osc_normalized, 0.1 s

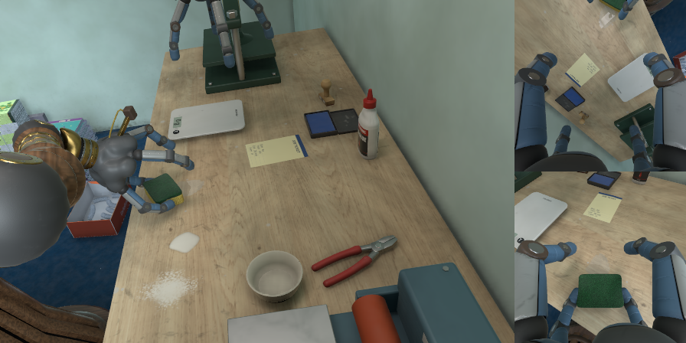R 539 121 906, 66 35 -67, -9 -84 -53, 121, tips 0 -70 179, 70 0 179, 0 70 179, -71 0 179. L 706 290 1125, 3 -3 -100, -99 -12 -2, 195, tips 0 110 179, 110 0 179, 0 -110 179, -110 0 179. Camera 746 -659 1480, -1 79 -61, 99 -9 -12

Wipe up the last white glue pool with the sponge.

[-0.018, -0.114, 0.020, -0.005, 0.012, -0.069, -0.21, 0.000, 0.000, 0.000, 0.000, 0.000, 0.000, 0.000, 0.000, 0.000, 0.000, 0.000, 0.000, 0.000, 0.000, 0.000, 0.000, 0.000, 0.000, -1.00, 0.000, 0.000, 0.000, 0.000, 0.000, 0.000, 0.000, 0.000, 0.000, 0.000, 0.000, 0.000]
